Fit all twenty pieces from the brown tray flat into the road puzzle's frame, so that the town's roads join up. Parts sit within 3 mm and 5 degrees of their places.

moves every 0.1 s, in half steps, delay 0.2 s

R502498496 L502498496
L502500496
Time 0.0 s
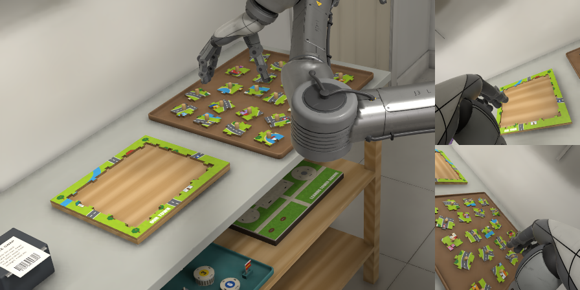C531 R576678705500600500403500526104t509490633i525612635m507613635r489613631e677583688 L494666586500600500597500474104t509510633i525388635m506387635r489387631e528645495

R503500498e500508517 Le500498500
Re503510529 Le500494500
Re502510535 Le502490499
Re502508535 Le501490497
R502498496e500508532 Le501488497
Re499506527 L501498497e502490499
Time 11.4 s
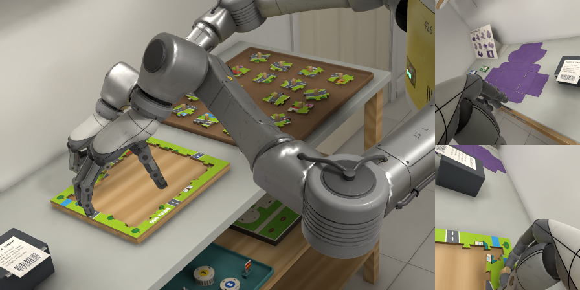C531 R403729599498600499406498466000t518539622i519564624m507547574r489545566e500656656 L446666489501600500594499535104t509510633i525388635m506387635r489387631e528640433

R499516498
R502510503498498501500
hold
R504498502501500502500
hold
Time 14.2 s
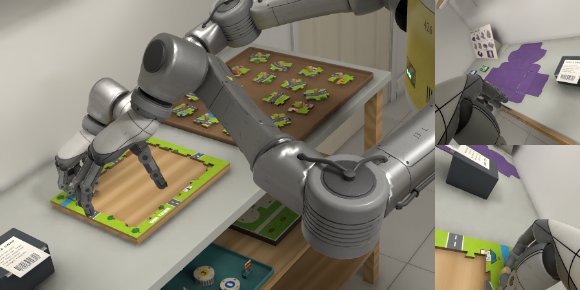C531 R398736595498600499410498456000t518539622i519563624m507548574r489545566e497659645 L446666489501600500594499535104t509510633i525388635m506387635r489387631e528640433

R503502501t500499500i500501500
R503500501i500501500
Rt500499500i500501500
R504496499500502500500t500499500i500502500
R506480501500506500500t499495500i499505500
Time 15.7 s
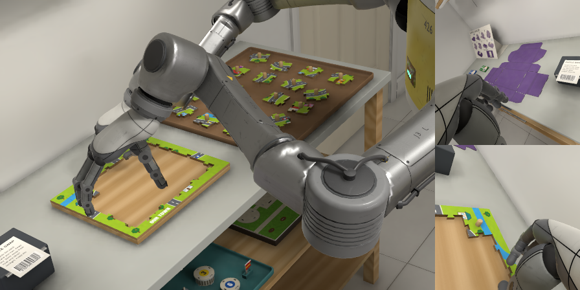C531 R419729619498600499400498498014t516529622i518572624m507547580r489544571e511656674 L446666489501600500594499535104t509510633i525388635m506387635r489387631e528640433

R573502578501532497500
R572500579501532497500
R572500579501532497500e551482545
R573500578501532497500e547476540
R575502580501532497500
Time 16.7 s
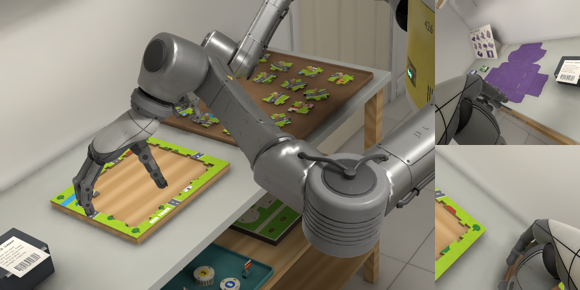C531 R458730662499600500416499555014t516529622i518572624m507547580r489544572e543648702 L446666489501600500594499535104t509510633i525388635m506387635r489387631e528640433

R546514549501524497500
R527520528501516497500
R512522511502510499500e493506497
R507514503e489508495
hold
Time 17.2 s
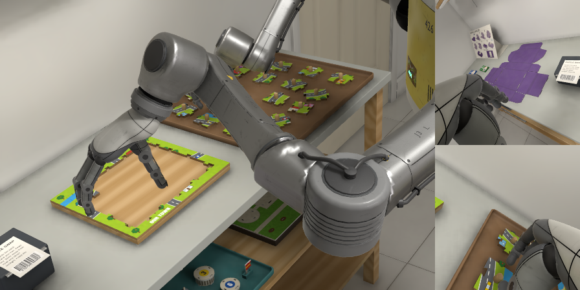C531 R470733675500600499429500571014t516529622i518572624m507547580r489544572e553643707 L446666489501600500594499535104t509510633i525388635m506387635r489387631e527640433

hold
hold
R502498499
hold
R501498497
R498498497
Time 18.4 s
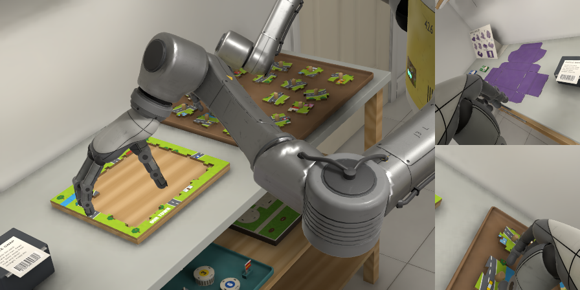C531 R470735675500600500430500572014t516529622i518572624m507547580r489544572e551644707 L446666489501600500594499535104t509510633i525388635m506387635r489387631e527640433

R502514499t501505500i500494500
R502506499t501505500i500494500
Rt501505500i501494500
Rt500501500i500497500
Rt500503499i500496498m500500499r500500499
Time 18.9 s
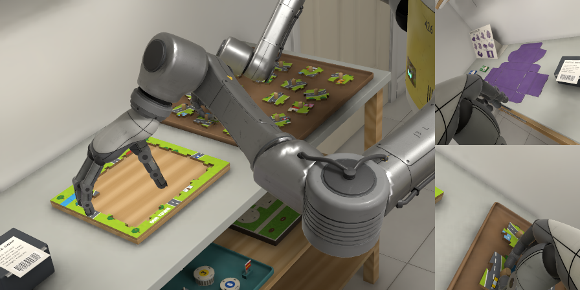C531 R470739675500600500430500572002t517537623i519563624m507547580r489544572e551647706 L446666489501600500594499535104t509510633i525388635m506387635r489387631e527640433

Rm500500497r500500497
R502496499500498500500t501505498i501495497m500500497
R502484499500492500500i501496498m500500497r500500497
R501470497500482500500m500500497r500501497
R496458491500472500500
R485452479500462500500
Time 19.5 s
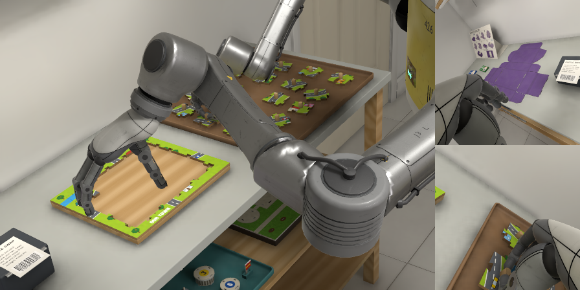C531 R470738675500600500428500570000t518538622i519562624m507547576r489544568e551646706 L446666489501600500594499535104t509510633i525388635m506387635r489387631e527640433

R463464457499458503500
R445478438499458503500
R434490426500456500500
R433496425500456500500e446520474
R436496425498458501500
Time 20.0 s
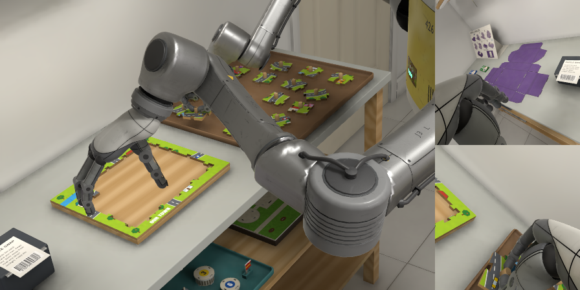C531 R464729669499600500411499545000t518538622i519562624m507547574r489545566e550642706 L446665489500600500594500535104t509510633i525388635m506387635r489387631e527640433

R436496425499458503500
R436496425499458503500
R435496423498458501500
R433498425498456501500
R434498426499456503500e431504446
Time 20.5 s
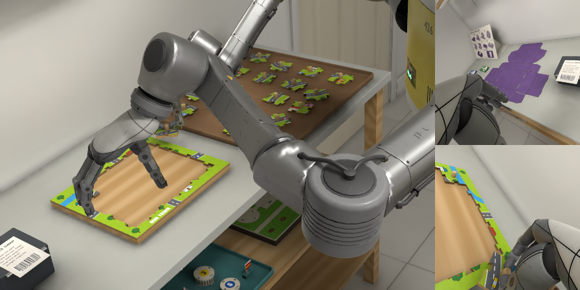C531 R444729647499600500400499502000t518538622i519562624m507547574r489545566e535647698 L446666489500600500594500535104t509510633i525388635m506387635r489387631e527640433

R434496426499458503500e429496440
R436496425499458503500e426488432
R435498423498458501500
R434496426498458501500
R433496427499458503500
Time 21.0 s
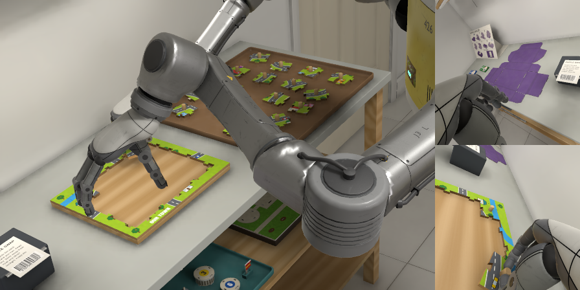C531 R425729626499600500408499461000t518538622i519562624m507547574r489545566e517646684 L446666489501600500594499535104t509510633i525388635m506387635r489387631e528640433

R435500431502460503500
R452508445501462502500
R475518464498466501500
R493520483498478501500
R502518496501490502500
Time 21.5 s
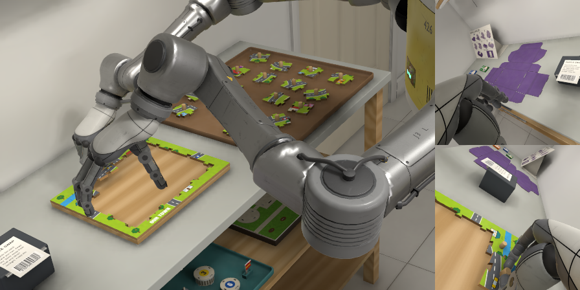C531 R408729609499600499427498432000t518538622i519562624m507547574r489545566e500647659 L446666489501600500594499535104t509510633i525388635m506387635r489387631e528640433

R504508502501496502500
hold
R504498499
hold
hold
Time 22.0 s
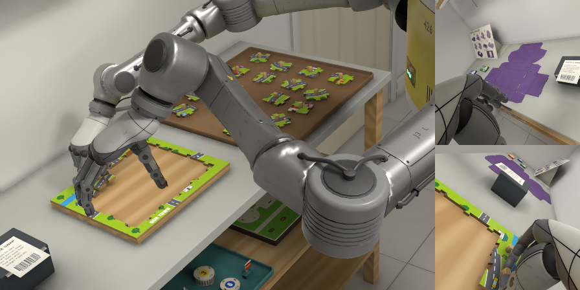C531 R406734606498600498438497422000t518538622i519562624m507547574r489545566e499653654 L446666489501600500594499535104t509510633i525388635m506387635r489387631e528640433

hold
hold
hold
R506496501
hold
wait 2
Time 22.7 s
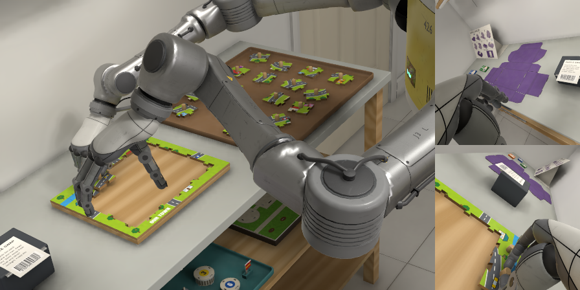C531 R406734606499600498438497422000t518538622i519562624m507547574r489545566e499653654 L446666489501600500594499535104t509510633i525388635m506387635r489387631e528640433

R503498498500502500500
R502500496
R501500497499502503500
R503500501
R506504501
R504506499
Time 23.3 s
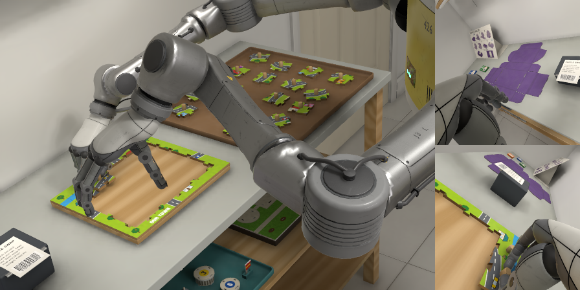C531 R406734605498600498437497422000t518538622i519562624m507547574r489545566e499653654 L446666489501600500594499535104t509510633i525388635m506387635r489387631e528640433

hold
hold
hold
R504500499t501503500i500497499
R504504499t500501500i500499500
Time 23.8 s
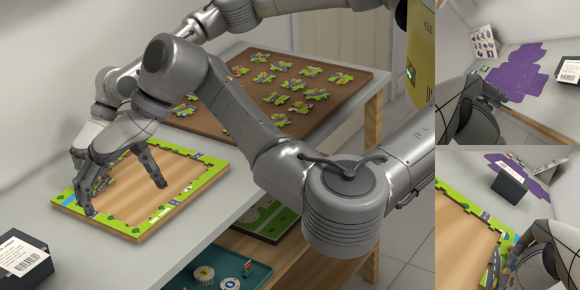C531 R406736605498600498437497423000t518538622i519562624m507547574r489545566e499654654 L446666489501600500594499535104t509510633i525388635m506387635r489387631e528640433

Rt500499500i500501500
hold
R503498501t500499500
R503496501t500499500i500501500
R504480499t500497500i500503500
R508464504500502500500t499494499i499508499m500500502r500500502
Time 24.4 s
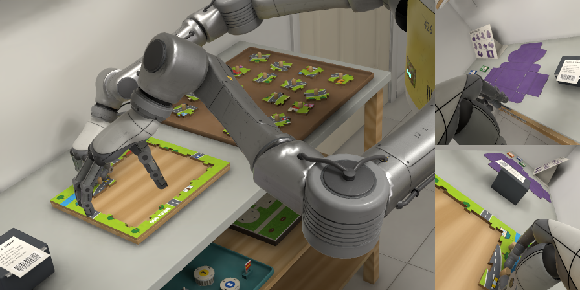C531 R406737605498600498437497423003t517536622i519563624m507547574r489545566e499655654 L446666489501600500594499535104t509510633i525388635m506387635r489387631e528640433

R521464527500504500500t499493500i499508499m500500504r500499503
R536472553500506500500t499496500m500500504r500499504
R550482572500506500500m500500503e533470569
R558492584499506498500r500500502e543474573
R560498590499506498500m500500501e545480569
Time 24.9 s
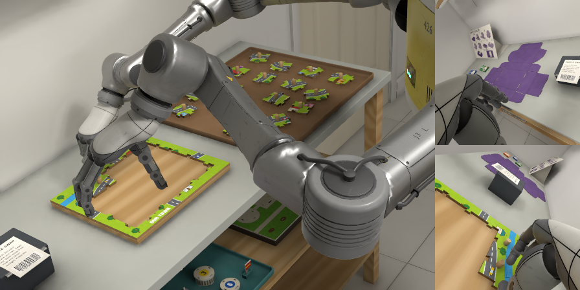C531 R410730611497600498435497424014t516529622i518572624m507547578r489544569e502649663 L446666489501600500594499535104t509510633i525388635m506387635r489387631e528640433

R560500590501506497500e549484564
R561498589501506497500
R561498589500506500500
R560498590500506500500
R560498590501506497500
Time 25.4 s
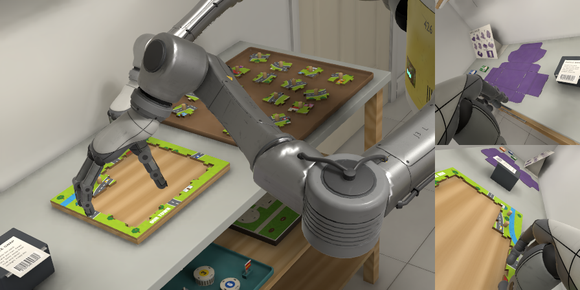C531 R427730638498600498430497429014t516529622i518572624m507547580r489544571e517641684 L446666489501600500594499535104t509510633i525388635m506387635r489387631e528640433

R560498587501504497500
R560498587499504498500e553486538
R560498590500506500500e553482534
R559498588502506499500
R561498589501506497500
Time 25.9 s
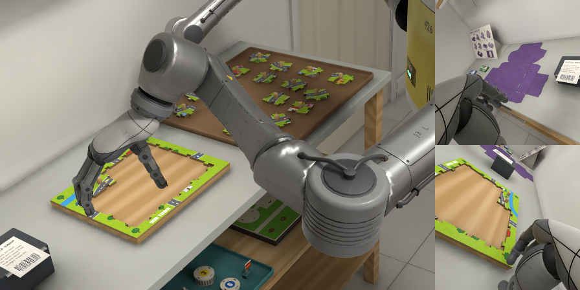C531 R443730663498600498426497433014t516529622i518572624m507547580r489544571e534636698 L446666489501600500594499535104t509510633i525388635m506387635r489387631e528640433

R560498587501506497500
R559498588502506499500
R559498588500506500500
R560498587499506498500
R560498587501506497500
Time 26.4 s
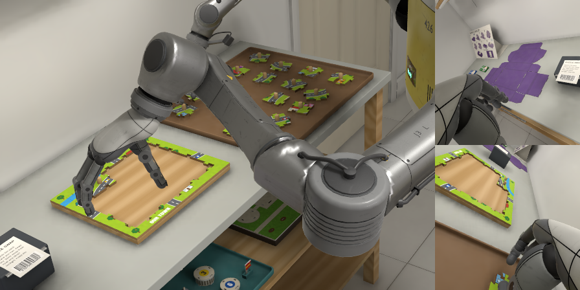C531 R459730687498600499422498437014t516529622i518572624m507547580r489544571e550632706 L446666489501600500594499535104t509510633i525388635m506387635r489387631e528640433

R559498588501506497500e527490508
R559498588500506500500
R560498590500506500500
R561498589501506497500
R560498587501506497500
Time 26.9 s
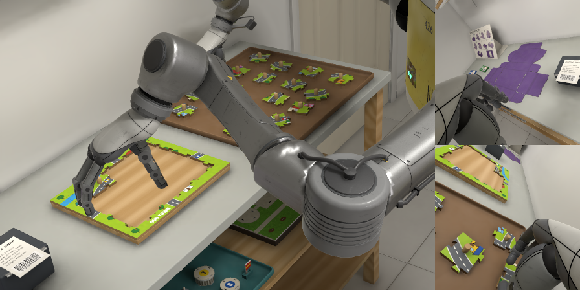C531 R475730712498600499419498442014t516529622i518572624m507547580r489544571e561629710 L446666489501600500594499535104t509510633i525388635m506387635r489387631e528640433

R559498588500506500500
R559498588500506500500
R560498587502506499500e518530509
R560498587502506499500e524542510
R563500588501506497500e522552507
